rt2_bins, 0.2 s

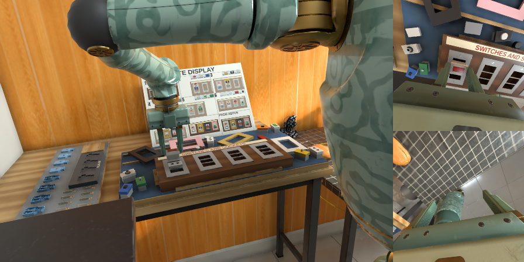R 465 -242 113, 0 0 -100, 0 -100 0, 110. L 260 529 98, 0 0 -100, 34 -94 0, 38. Base. Camera -437 348 408, 93 14 -34, 12 -99 -8

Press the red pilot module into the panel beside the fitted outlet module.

0 128 128 128 128 128 128 0 128 128 124 128 128 128 193 128 128 128
